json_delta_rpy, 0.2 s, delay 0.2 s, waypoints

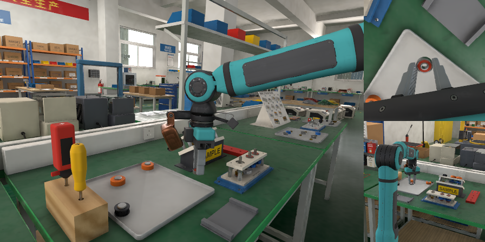R 660 -40 98, 0 1 -100, -50 86 0, 29. Camera 500 513 340, 36 -91 -19, -93 -37 4

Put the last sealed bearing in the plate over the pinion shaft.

{"arm": {"position": {"x": -61.7, "y": -112.7, "z": 33.5}, "rotation": {"roll": -0.3, "pitch": 0.3, "yaw": 26.1}, "grip": 0.00}}
